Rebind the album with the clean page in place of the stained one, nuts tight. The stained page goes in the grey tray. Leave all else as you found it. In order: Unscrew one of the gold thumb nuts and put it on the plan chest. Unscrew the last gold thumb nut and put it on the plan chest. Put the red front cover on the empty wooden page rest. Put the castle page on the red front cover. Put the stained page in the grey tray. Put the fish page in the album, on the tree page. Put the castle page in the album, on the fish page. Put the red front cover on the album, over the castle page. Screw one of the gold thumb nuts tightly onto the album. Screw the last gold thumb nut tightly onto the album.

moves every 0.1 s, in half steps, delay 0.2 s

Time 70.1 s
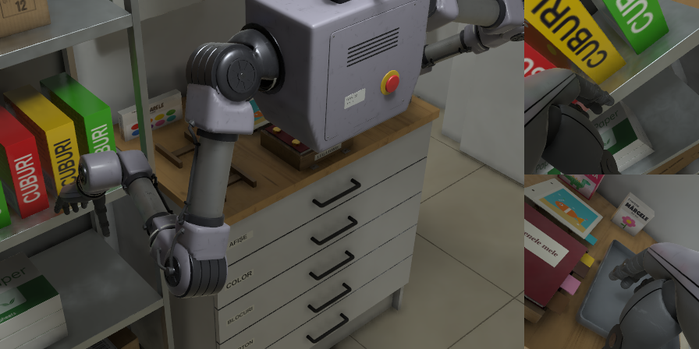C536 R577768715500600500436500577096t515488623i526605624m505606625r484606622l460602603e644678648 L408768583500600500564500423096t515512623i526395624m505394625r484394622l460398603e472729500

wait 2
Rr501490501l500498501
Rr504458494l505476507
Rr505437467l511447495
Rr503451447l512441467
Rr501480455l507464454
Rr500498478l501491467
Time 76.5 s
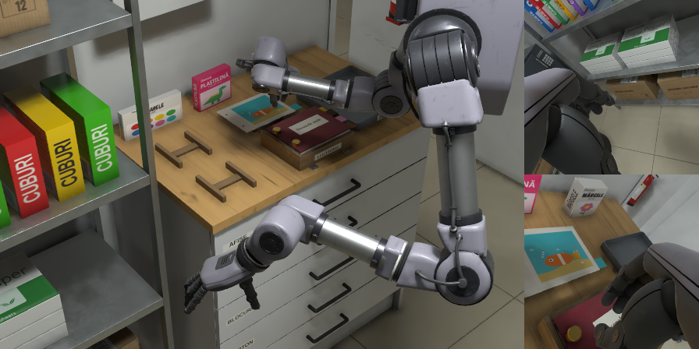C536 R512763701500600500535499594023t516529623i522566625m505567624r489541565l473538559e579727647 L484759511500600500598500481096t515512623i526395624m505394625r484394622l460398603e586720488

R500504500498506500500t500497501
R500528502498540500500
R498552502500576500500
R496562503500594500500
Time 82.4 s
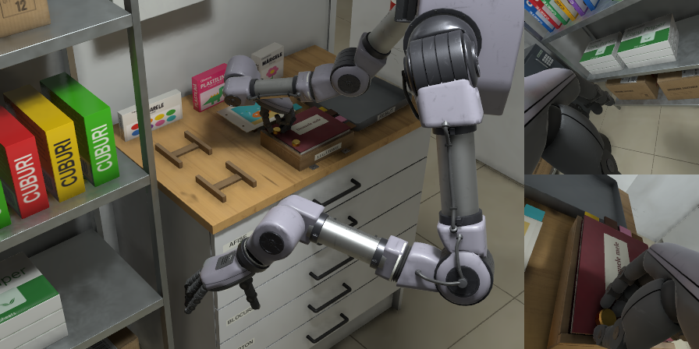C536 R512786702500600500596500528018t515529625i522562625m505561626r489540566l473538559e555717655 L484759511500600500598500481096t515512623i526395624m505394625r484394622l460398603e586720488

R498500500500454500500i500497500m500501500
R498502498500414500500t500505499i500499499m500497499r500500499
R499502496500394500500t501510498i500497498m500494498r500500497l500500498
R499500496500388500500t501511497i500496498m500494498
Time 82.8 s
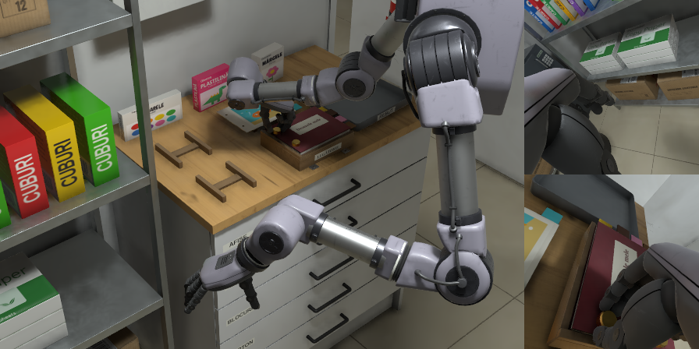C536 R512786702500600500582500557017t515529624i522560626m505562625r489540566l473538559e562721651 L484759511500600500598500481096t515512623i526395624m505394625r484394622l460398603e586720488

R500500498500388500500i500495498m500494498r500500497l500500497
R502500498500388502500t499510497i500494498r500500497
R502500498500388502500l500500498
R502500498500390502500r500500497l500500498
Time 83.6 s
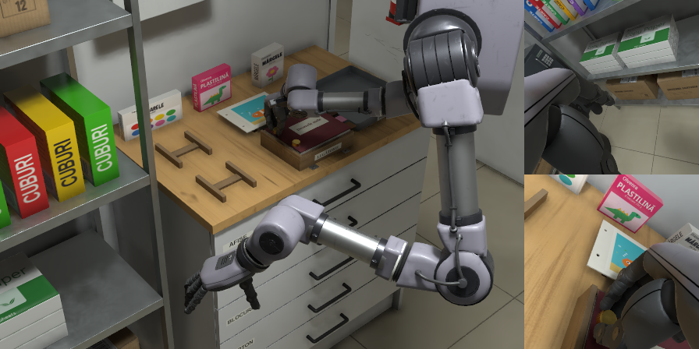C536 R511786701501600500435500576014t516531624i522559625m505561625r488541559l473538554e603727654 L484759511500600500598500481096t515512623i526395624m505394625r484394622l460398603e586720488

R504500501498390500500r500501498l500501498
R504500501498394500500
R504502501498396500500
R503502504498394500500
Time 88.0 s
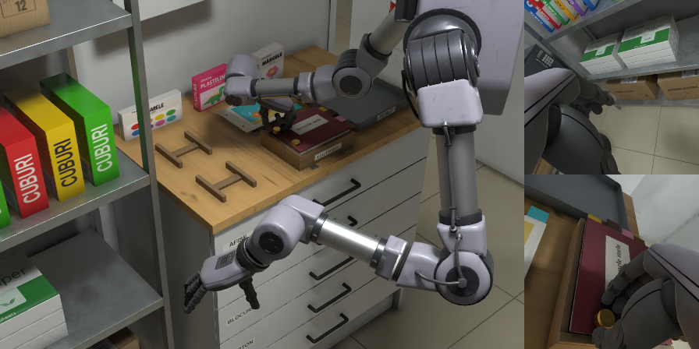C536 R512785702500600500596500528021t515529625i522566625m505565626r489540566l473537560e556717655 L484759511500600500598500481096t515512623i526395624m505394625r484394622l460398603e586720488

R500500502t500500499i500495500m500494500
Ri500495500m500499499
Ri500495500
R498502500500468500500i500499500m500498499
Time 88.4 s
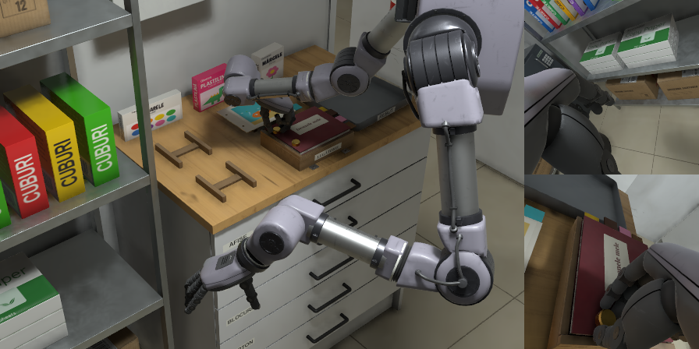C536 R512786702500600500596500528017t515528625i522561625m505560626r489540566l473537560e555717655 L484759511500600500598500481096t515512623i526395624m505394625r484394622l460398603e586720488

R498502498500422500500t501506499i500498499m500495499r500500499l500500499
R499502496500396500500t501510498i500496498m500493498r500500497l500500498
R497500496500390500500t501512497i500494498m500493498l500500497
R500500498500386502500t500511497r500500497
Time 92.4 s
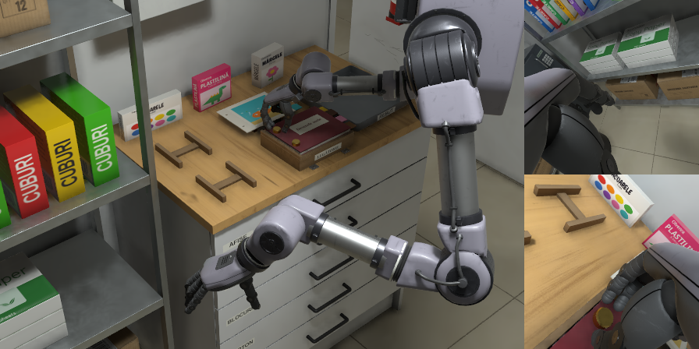C536 R512785702500600499425501566030t515524624i522569625m505569625r489540566l473537560e607725658 L484759511500600500598500481096t515512623i526395624m505394625r484394622l460398603e586720488

R498500500504612499500
R500500500502612498500
R498500498502614498500
R498500500502610498500
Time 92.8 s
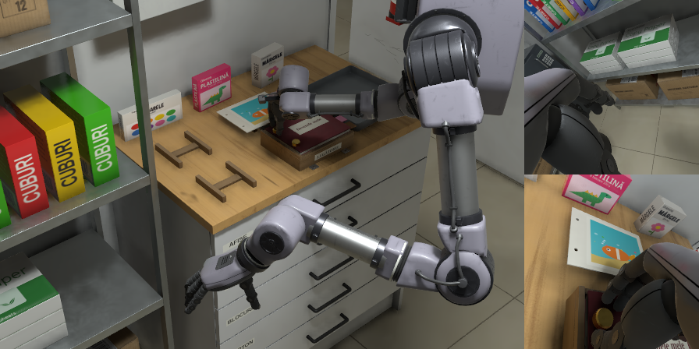C536 R512785702499600499500501600030t515524624i522569625m505569625r489540566l473537560e589728647 L484759511500600500598500481096t515512623i526395624m505394625r484394622l460398603e586720488

R500500498502610498500
R500498500500610498500
R498498500500614498500
R500498502499600496500t500502500i500497500m500498500
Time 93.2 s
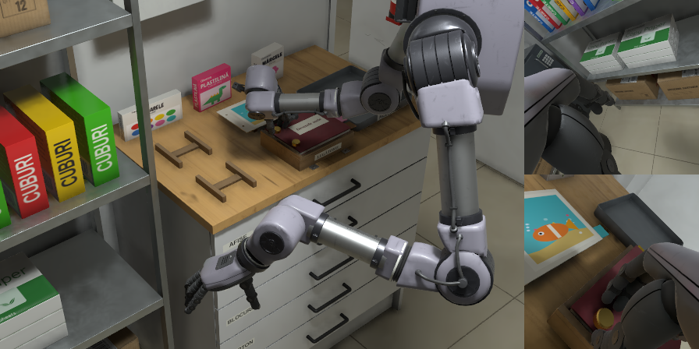C536 R512785702499600500574501568030t515524624i522569625m505569625r489540566l473537560e567723649 L484759511500600500598500481096t515512623i526395624m505394625r484394622l460398603e586720488

R500500502499558496500t500505500i499495500m500496500
R500504502500518498500i499494500m500496500
Rt500504500i499494500m500496500
Rt500504500i499494500m500496500
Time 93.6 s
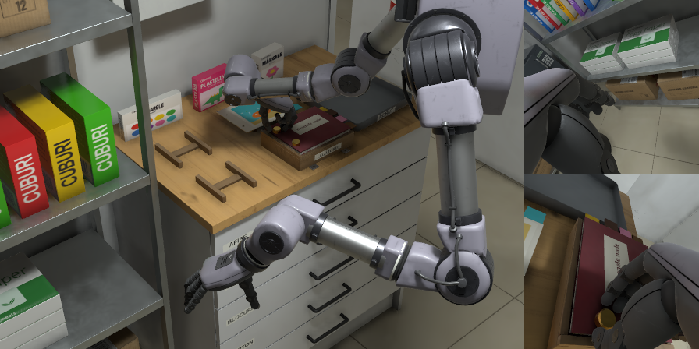C536 R512785702500600500596500528022t515528624i522565626m505566625r489540566l473537560e555717655 L484759511500600500598500481096t515512623i526395624m505394625r484394622l460398603e586720488

Rt499499500i499494500m500496500
R500502500i500499499m500496500
Rm500495500
Rt500502500i500497499m500501500
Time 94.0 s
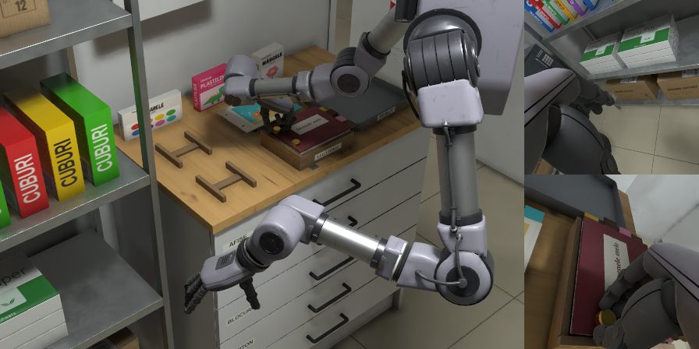C536 R512786702500600500596500528018t515528625i522560626m505561625r489540566l473537560e555717655 L484759511500600500598500481096t515512623i526395624m505394625r484394622l460398603e586720488

R498500498500486500500t501506499i499494499m500499499l500500499
R498500498498444500500t501511497i499492498m500497498r500500497l500500497
R498502498498408500500t501508498i499493498
R500502498500394500500m500495498r500500497l500500497
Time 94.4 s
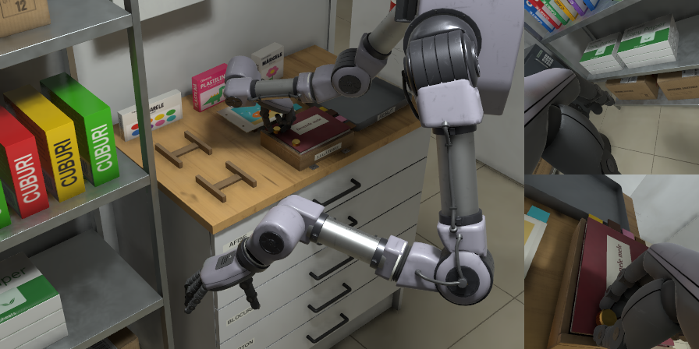C536 R512786702500600500593500537016t515530624i522560626m505562625r489540566l473537559e556717654 L484759511500600500598500481096t515512623i526395624m505394625r484394622l460398603e586720488

R500500498500388502500t500509498i499493498r500500497l500500498
R501500496500386502500t500510497i499492498m500495498l500500498
R501502496502386502500r500500497l500500498
R502502498502388502500r500501497l500501498
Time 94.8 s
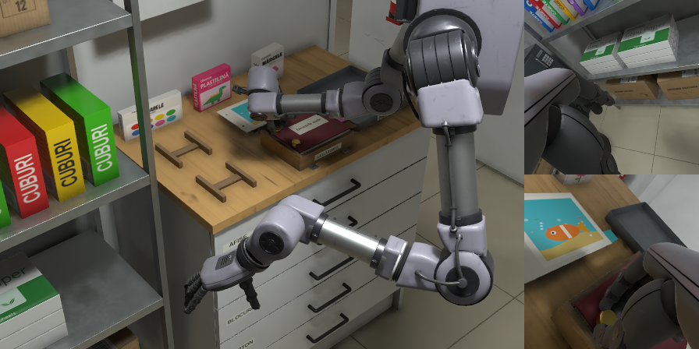C536 R511786702500600499529501596015t516530624i522559626m505560625r489540561l473537555e579727646 L484759511500600500598500481096t515512623i526395624m505394625r484394622l460398603e586720488

R502502498500388500500l500501498
R504502497498388500500
R504502499498390502500r500501498l500501498
R506502499498388502500
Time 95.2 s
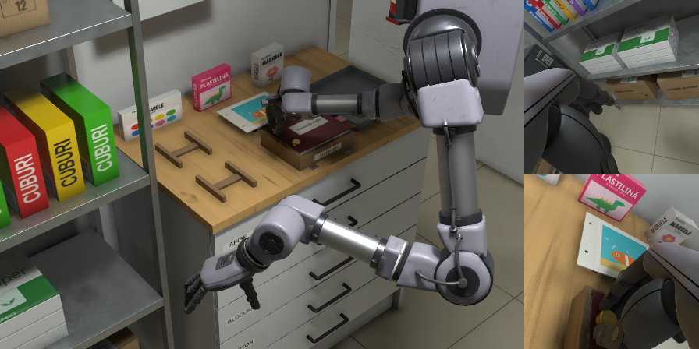C536 R511786701501600500458500591014t516530624i521558626m505560625r488541558l473538553e595728649 L484759511500600500598500481096t515512623i526395624m505394625r484394622l460398603e586720488

R506502499500386500500
R504502501500390500500
R504502501498392500500
R505502503498392500500t499511497m500497499r500501499l500501499
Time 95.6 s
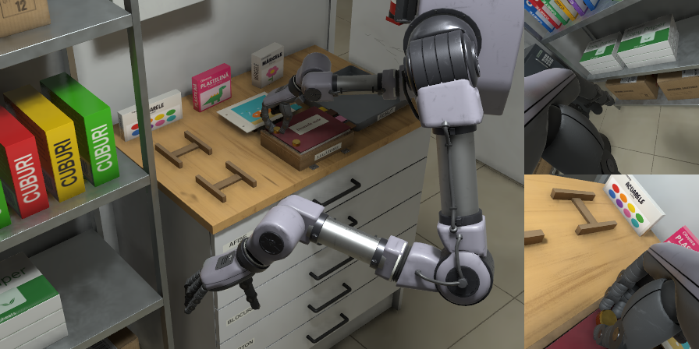C536 R512786701501600501402500521014t516530624i521559626m505560624r488542556l472539551e610721668 L484759511500600500598500481096t515512623i526395624m505394625r484394622l460398603e586720488

R507502503498392498500
R505502503498390498500
R503500504498388500500
R503500504498386500500
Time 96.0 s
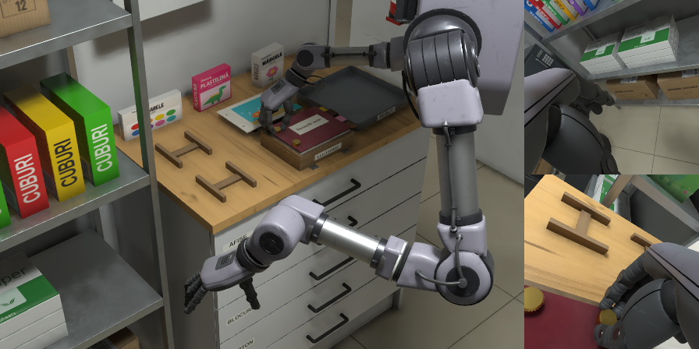C536 R512786701500600501411501454014t515530624i522560626m505560625r488543555l472540550e605715681 L484759511500600500598500481096t515512623i526395624m505394625r484394622l460398603e586720488

R505500503498386498500
R507502503499384496500t501510497
R510502500499394494500i499487496
R518502501501434494500t502505499i499490496m500502500r500499503l500499502
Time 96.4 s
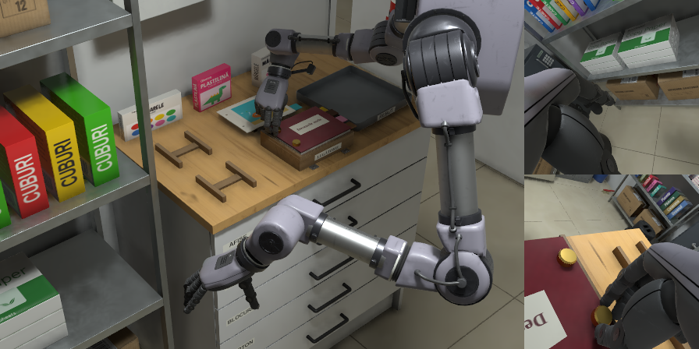C536 R510785702497600500486500401014t514532623i522565628m505557624r488543555l472540550e573712682 L483759511500600500598500481096t515512623i526395624m505394625r484394622l460398603e586720488

R523500506t501496501i500499498m500508501r500497506l500499505
R525498512t501490502i501505499m500511502r500499507l500499506
R523494512501506492500t501491501i501506499r500498507l500500506
R509496504499544496500t501493501m500505501r500499505l500499504
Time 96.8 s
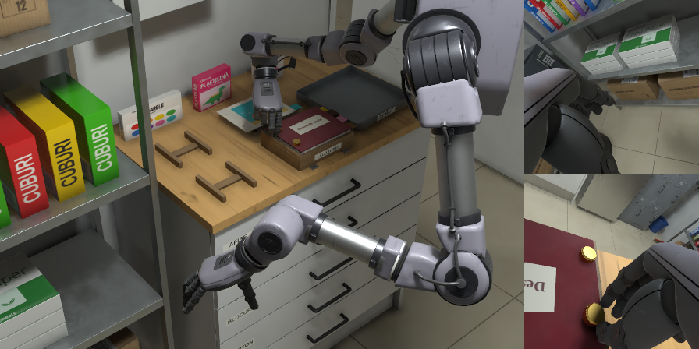C536 R511785701498600500514500401020t514530624i522565626m505564625r489541561l473539555e564710679 L483759510500600500598500481096t515512623i526395624m505394625r484394622l460398603e586720488

R496498499502588500500t500498500i500502500m500502500l500499503
R502500502500606500500
R502500500498612500500
R498500498498614502500
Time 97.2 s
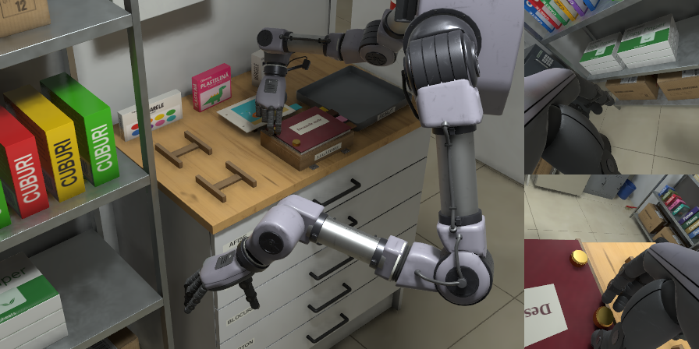C536 R513785702501600501462501407030t515524624i522569625m505569625r489540566l473538559e582713684 L484759511500600500598500481096t515512623i526395624m505394625r484394622l460398603e586720488

R500500498500612502500
R502500498500606502500
R498498498501602504500
R498498498501604504500
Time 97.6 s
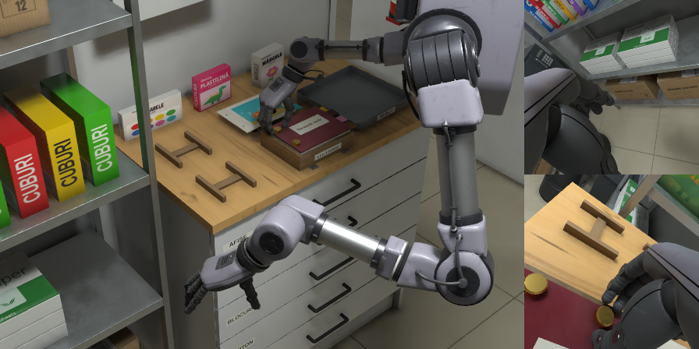C536 R513785702502600500406502465030t515524624i522569625m505569625r489540566l473538560e605714682 L484759511500600500598500481096t515512623i526395624m505394625r484394622l460398603e586720488

R498498498501606504500
R498500498500608502500
R498500498502612502500
R498500498502610502500
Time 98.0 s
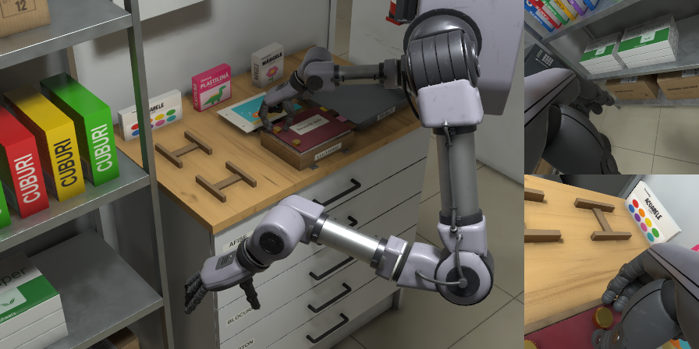C536 R513785702501600499409501542030t515524624i522569625m505569625r489540566l473538560e610722665 L484759511500600500598500481096t515512623i526395624m505394625r484394622l460398603e586720488

R498500498502614500500
R498500500502614500500
R496498499504614499500
R498498498504612499500
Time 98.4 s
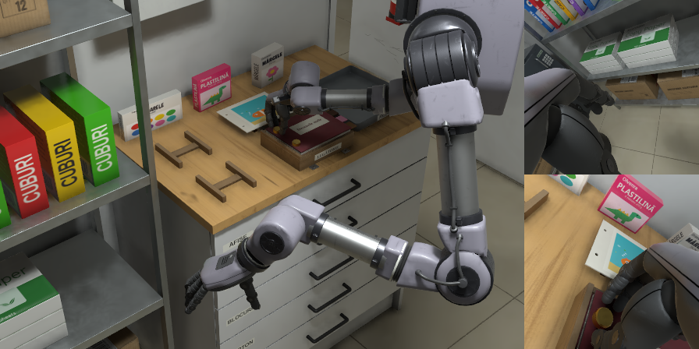C536 R512785702500600499469501595030t515524624i522569625m505569625r489540566l473538560e597728650 L484759511500600500598500481096t515512623i526395624m505394625r484394622l460398603e586720488

R496498499502614500500
R498500500500614498500
R498498500500612498500
R498498500500612498500
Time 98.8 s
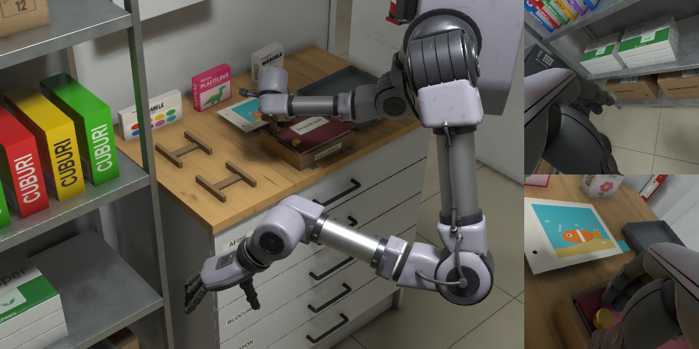C536 R512785702499600500540501592030t515524624i522569625m505569625r489540566l473538560e581727646 L484759511500600500598500481096t515512623i526395624m505394625r484394622l460398603e586720488

R498498500500612498500t500501500i500499500m500499500
R498498502502580498500t500504500i500495500m500496500
R498504502500536498500t500505500i499495500m500495500
Rt500505500i499494500m500495500
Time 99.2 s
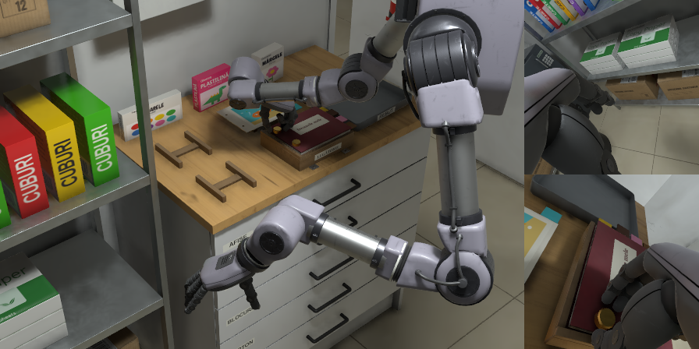C536 R512785702499600501595501531027t515526624i522568626m505568625r489540566l473538560e557718654 L484759511500600500598500481096t515512623i526395624m505394625r484394622l460398603e586720488

R500502502t500504500i499494500m500495500
Rt500504500i499494500m500495500
Rt500499500i500498500m500499500
R498500500500498500500t500504499i500498499m500499499l500500499
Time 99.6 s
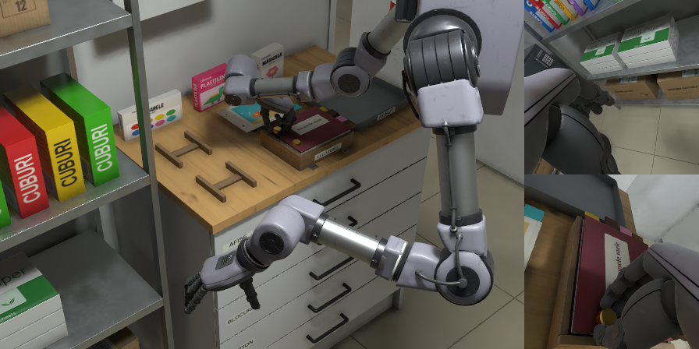C536 R512786702500600500596500528017t515530625i522561626m505562626r489540566l473538560e555717655 L484759511500600500598500481096t515512623i526395624m505394625r484394622l460398603e586720488

R498500500500466500500t501509497i500496498m500497498r500500497l500500497
R498500498500422500500t501512497i500495498m500495498
R499502496500398500500r500500497l500500498
R500502498500390500500i500494498m500494498r500500497l500500498
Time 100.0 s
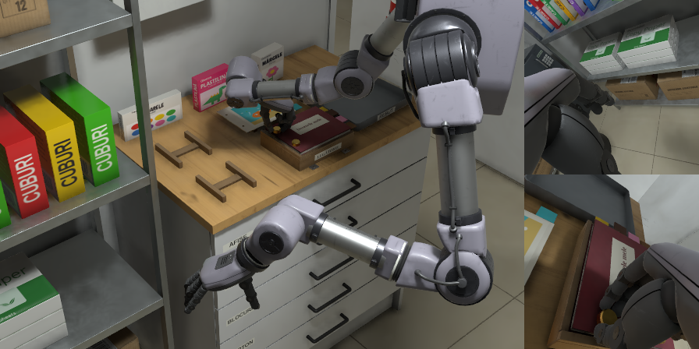C536 R512785702500600499585500553014t516531624i522560625m505562625r489540563l473538557e561720652 L484759511500600500598500481096t515512623i526395624m505394625r484394622l460398603e586720488

R502500498502390500500l500500498
R502500498502388502500r500500497l500500498
R502500498500386502500i500495499r500501497l500500498
R502500500500386502500
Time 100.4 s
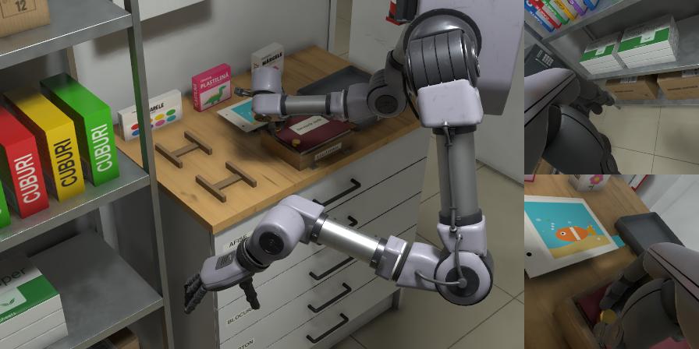C536 R511786702501600500530500595014t516532624i522560625m505561625r489540561l473538555e576726647 L484759511500600500598500481096t515512623i526395624m505394625r484394622l460398603e586720488

R502500500500388502500t499510497r500501498l500501498
R502500500500388502500
R504500499498386502500
R504500499498388500500r500501499l500501499
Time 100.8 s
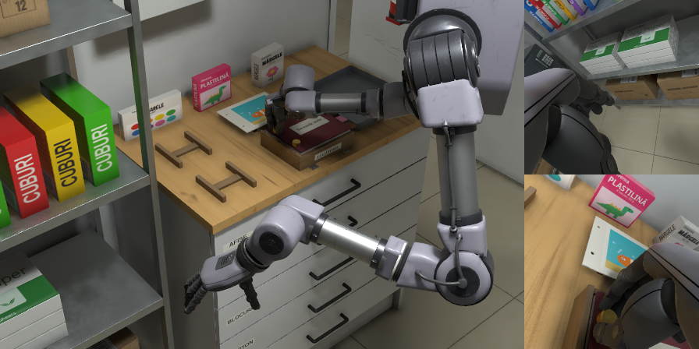C536 R512786701501600500440500580014t516531624i522559625m505561625r488541557l473539552e602727653 L484759511500600500598500481096t515512623i526395624m505394625r484394622l460398603e586720488

R502500502498392500500
R502500502498394502500
R503500504498394502500
R503502504498394500500
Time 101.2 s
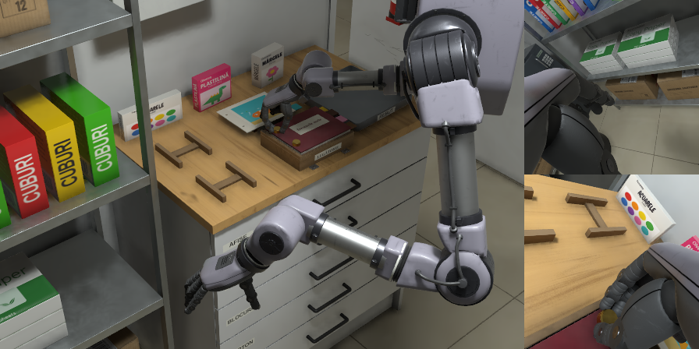C536 R512786701501600500402501520014t516531624i522560625m505561625r488542556l472540552e609722666 L484759511500600500598500481096t515512623i526395624m505394625r484394622l460398603e586720488

R503500504498392500500
R503500504498392500500
R501500504498388498500
R501500504498388498500t498510497r500501499l500501499
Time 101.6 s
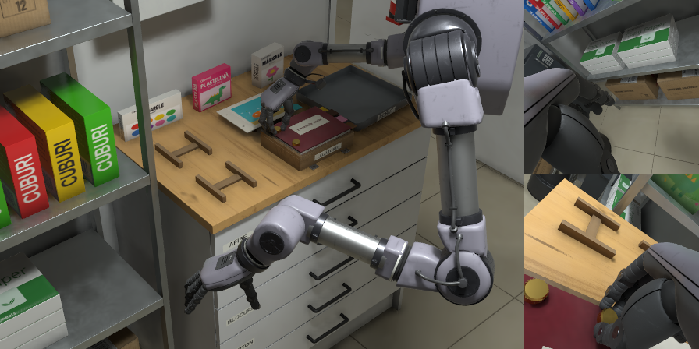C536 R512786701500600501423501436014t516531624i522560626m505561625r488542556l472540552e598713684 L484759511500600500598500481096t515512623i526395624m505394625r484394622l460398603e586720488

R501500504498388498500
R501500504500390498500
R498500500500412498500t499505499i500497499m500497499
R498500500500454498500t501500500i500499500m500499500r500499501l500499501
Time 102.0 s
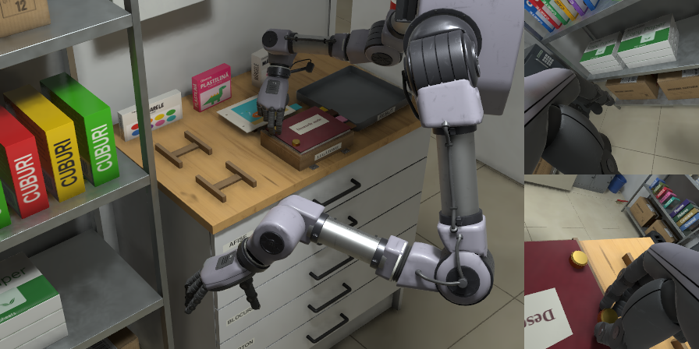C536 R513786702499600501495501400014t516532624i522560626m505562625r488543556l472541551e571711681 L484759511500600500598500481096t515512623i526395624m505394625r484394622l460398603e586720488

R498496498500488498500t501499500i500501500m500500499
R498492498t500499500m500501500
R496492499500526498500t500499500i500501500
R496496501500570500500t500499500i500501500m500501500
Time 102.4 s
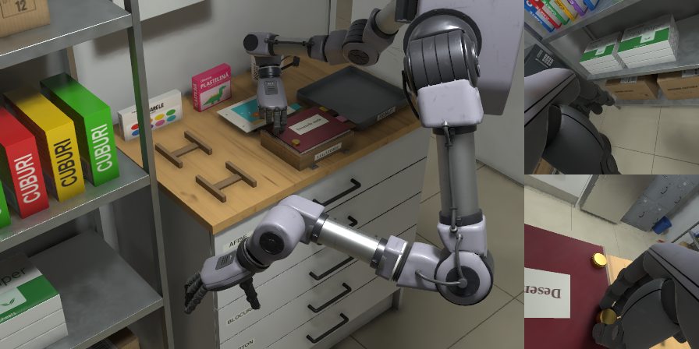C536 R513785702500600500515500401017t517530624i522561626m505563625r488542556l472540551e564710679 L484759511500600500598500481096t515512623i526395624m505394625r484394622l460398603e586720488

R502500502500600500500t500496500i500505500m500505500
R504500501500612500500t499495500i501508499m500506500r500499504l500499503
R500500498498612502500r500499505l500499504
R500500498498612502500t499499500i500503500r500499505l500499505
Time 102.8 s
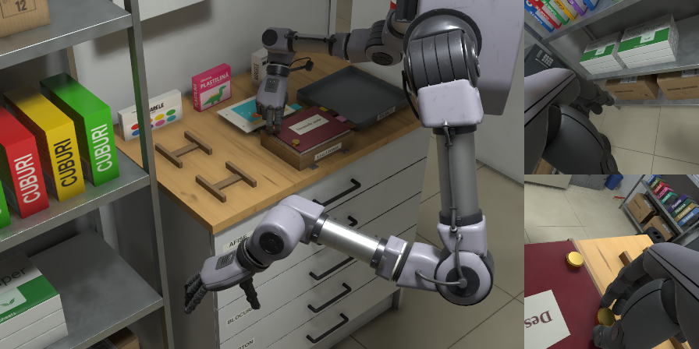C536 R512785702501600501453502412026t516526624i522567626m505567625r488542557l472539552e586713684 L484759511500600500598500481096t515512623i526395624m505394625r484394622l460398603e586720488

R502500498498610502500i500499500r500499505l500499504
R500500498500606502500r500499504l500499503
R500500498500604502500l500499502
R498500498501602504500r500500502
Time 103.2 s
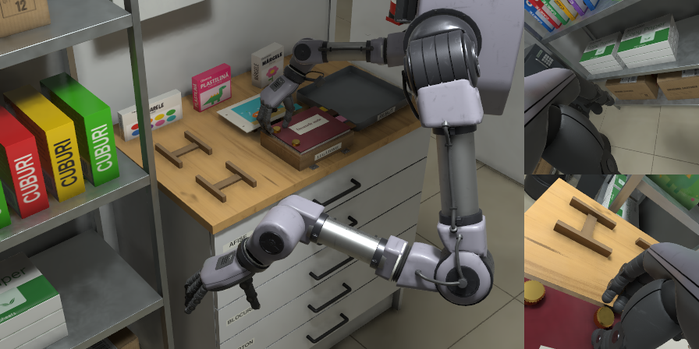C536 R512785702502600500403502475029t515525624i522569625m505569625r489540564l473538558e607715680 L484759511500600500598500481096t515512623i526395624m505394625r484394622l460398603e586720488

R500500500502608502500l500500501
R500500498502610500500
R498500498502610502500
R498500500504612501500
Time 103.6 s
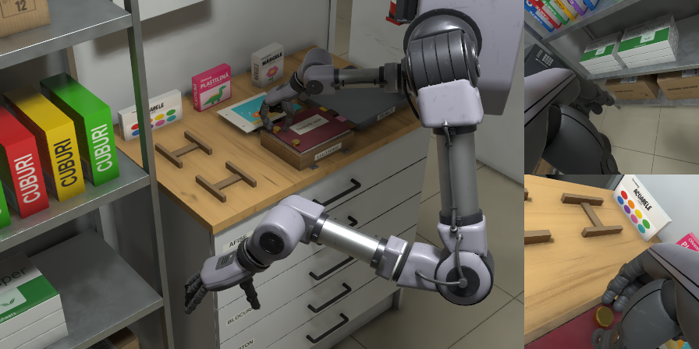C536 R512784702501600498414501550029t515525624i522569625m505569625r489540566l473537559e609723663 L484759511500600500598500481096t515512623i526395624m505394625r484394622l460398603e586720488

R500500500504612499500
R498500498502612498500
R498500500502612498500
R498500500502612498500
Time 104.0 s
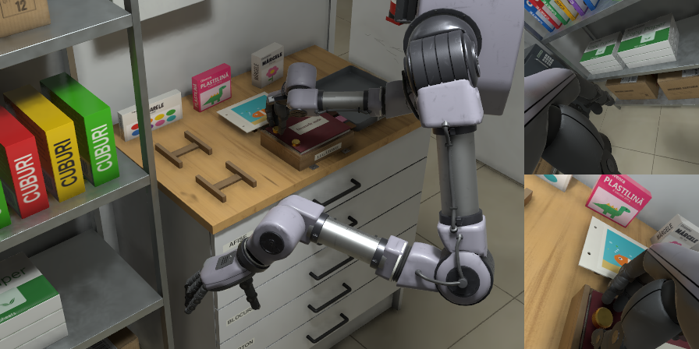C536 R512785702499600499479501598029t515525624i522569625m505569625r489540566l473537559e594728648 L484759511500600500598500481096t515512623i526395624m505394625r484394622l460398603e586720488

R500500500502612498500
R500498500502610498500
R500498500500612498500
R498498500500614498500
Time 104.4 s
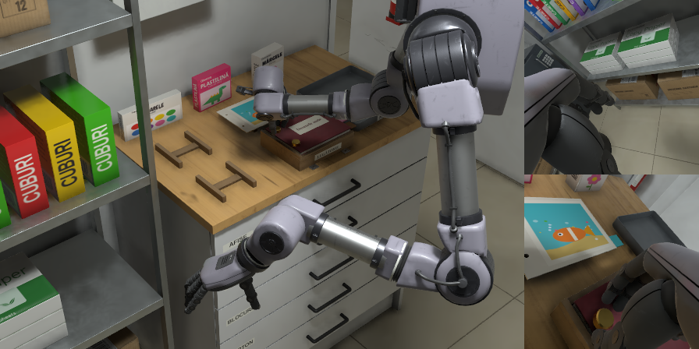C536 R512785702499600500549501587029t515525624i522569625m505569625r489540566l473537559e578727647 L484759511500600500598500481096t515512623i526395624m505394625r484394622l460398603e586720488

R500498500499600496500t500502500i500498500m500497500
R500502502499558496500t500505500i500496500m500495500
R500506502i500496500m500495500
Rt500504500i500496500m500495500
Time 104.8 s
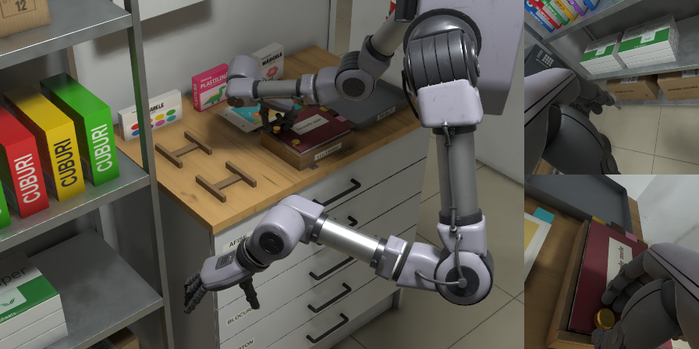C536 R512785702500600501596500529025t515527624i522567625m505566625r489540566l473537559e556717655 L484759511500600500598500481096t515512623i526395624m505394625r484394622l460398603e586720488

R500500500t500499500i500496500m500495500
R500500502500500500500i500496500m500495500
Ri500495500m500499500
R500500500500486500500i500495500
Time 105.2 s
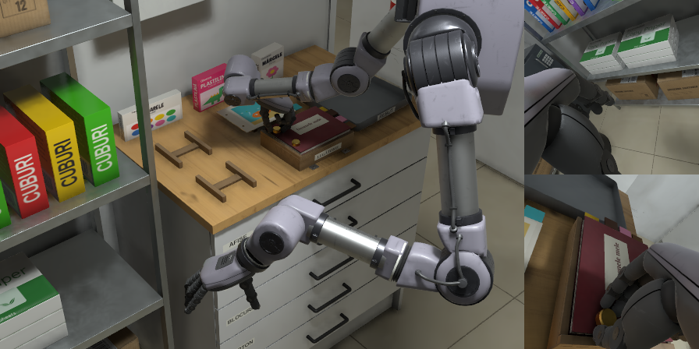C536 R512785702500600500596500528018t515528624i522562625m505561626r489540566l473537559e555717655 L484759511500600500598500481096t515512623i526395624m505394625r484394622l460398603e586720488

R498500498500446500500i500495500
R498502498500408500500t500505499i500499499m500496499r500500499
R499502496500390500500t500509498i500497498m500494498r500500497l500500498
R499500496500390500500t501512497i500495498m500493498
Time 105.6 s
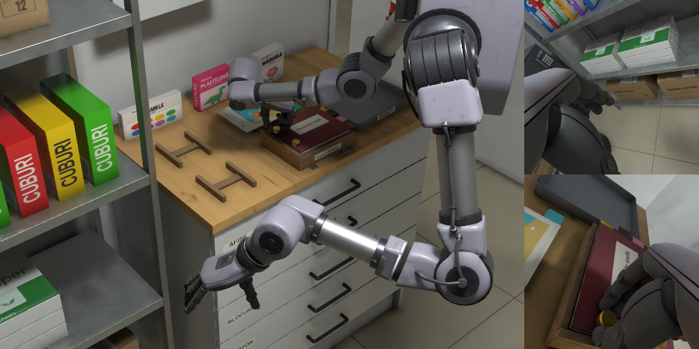C536 R512785702500600500579500561017t515528624i522559626m505561626r489540566l473537559e563722651 L484759511500600500598500481096t515512623i526395624m505394625r484394622l460398603e586720488

R500500498500388500500t500511497r500500497l500500497
R502500498500388502500i500494498m500494497r500500497
R502500498500388502500r500500497l500500498
R502500498500388502500r500500497l500500498
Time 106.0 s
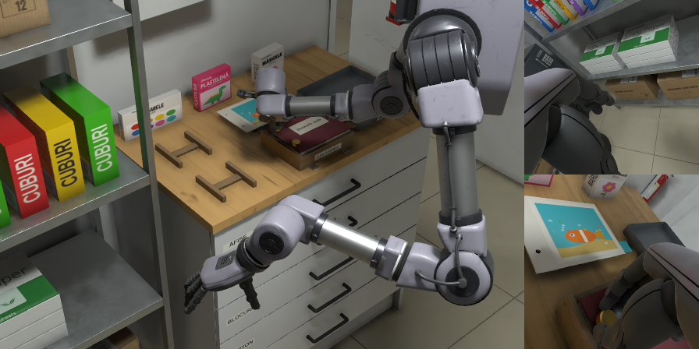C536 R511785702501600500509500600014t516530624i522559625m505560626r489540562l473538556e585728646 L484759511500600500598500481096t515512623i526395624m505394625r484394622l460398603e586720488

R504500497500388502500
R504500499500388502500r500501497l500501498
R504500499498386500500
R504500499498386500500t499510498r500501498l500501498
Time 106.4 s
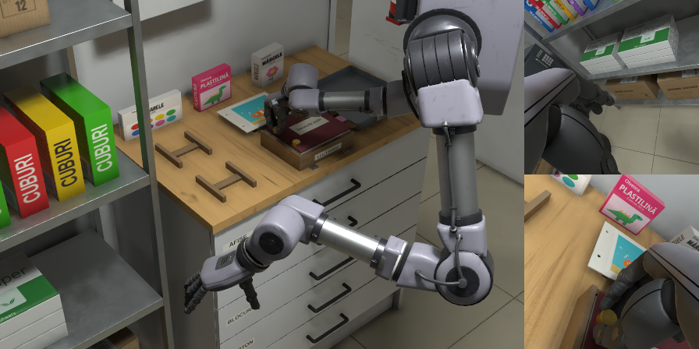C536 R512786701501600500441500580014t516530624i522559625m505560625r489540559l473538555e600727651 L484759511500600500598500481096t515512623i526395624m505394625r484394622l460398603e586720488

R504500501498392502500
R504500501498396502500r500501499l500501498
R505500503498394500500
R505500503498392498500
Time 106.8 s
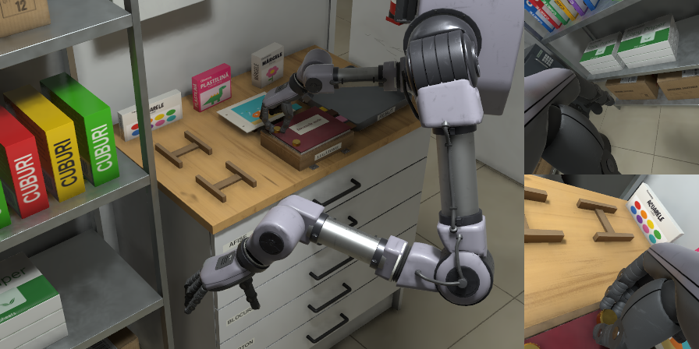C536 R512786701500600501400500502014t516530624i522559625m505560625r488542557l473539552e610718673 L484759511500600500598500481096t515512623i526395624m505394625r484394622l460398603e586720488

R505500503498390500500
R503500504498390500500
R503498504498388500500
R501498504498386498500t498509497m500493497r500501499l500501500
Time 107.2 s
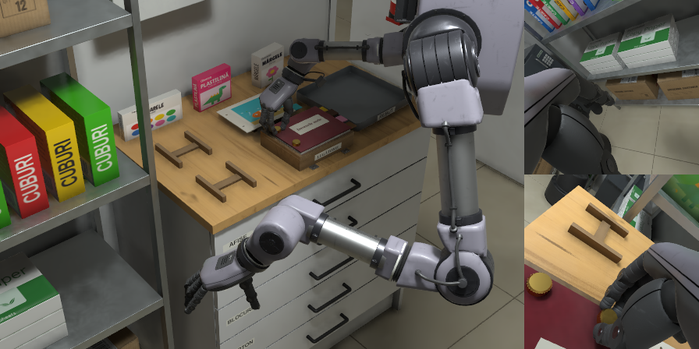C536 R512786701500600501430501429014t516531624i522560625m505560625r488542556l472539551e595713684 L484759511500600500598500481096t515512623i526395624m505394625r484394622l460398603e586720488

R501500504500390498500
R501498504500396498500t499507498i500495499m500494498
R500498502500434498500t500502500i500498500m500498500r500499501
R498498500499474496500t501500500i500501500m500501500l500499500
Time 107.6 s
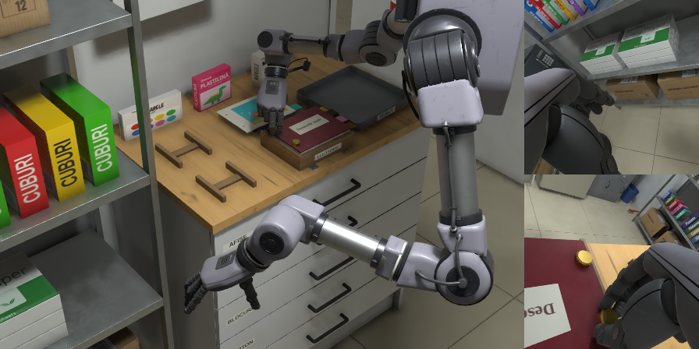C536 R513786702499600500503500400014t515531624i522560625m505561625r488543555l472540551e569711681 L484759511500600500598500481096t515512623i526395624m505394625r484394622l460398603e586720488

R498496500t501500500
R496492501500508498500t500499500i500501500
R498492500500546500500i500501500m500501500
R500498502502588500500t500497500i500503500m500503500
